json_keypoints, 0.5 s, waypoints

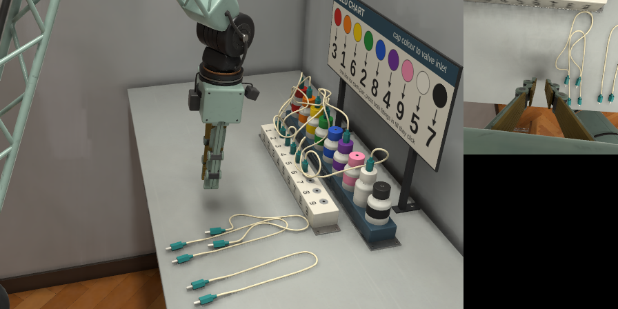R 420 -460 942, 1 12 -99, -100 6 0, 26. Base. Camera -559 -277 1630, 82 -19 -54, -24 -97 -1
{"arm": {"points": [419.5, -473.5, 1061.3, 443.3, -461.0, 942.1, 397.5, -458.2, 942.1]}, "base": [0.0, 0.0, 0.000]}

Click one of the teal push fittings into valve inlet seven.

{"arm": {"points": [417.9, -474.3, 1054.2, 441.6, -458.9, 935.3, 395.8, -456.2, 935.4]}, "base": [0.0, -0.1, 0.000]}
